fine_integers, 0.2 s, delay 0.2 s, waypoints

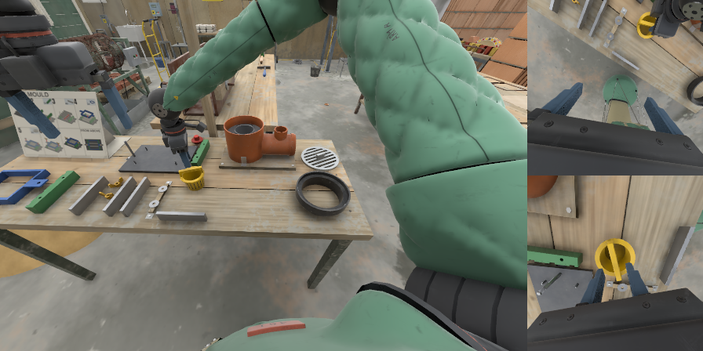R 706 100 133, 0 0 -100, -100 -2 0, 38. L 520 200 387, 0 0 -100, 0 -100 0, 110. Camera 142 -21 550, 68 -21 -70, -29 -96 1
70604,10021,13320,22458,-21936,-4,3789,51982,19989,38742,-31403,-11,38,11000

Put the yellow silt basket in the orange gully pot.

70558,10182,12176,22431,-21963,2,3789,51912,20088,38797,-31403,-15,12,11000
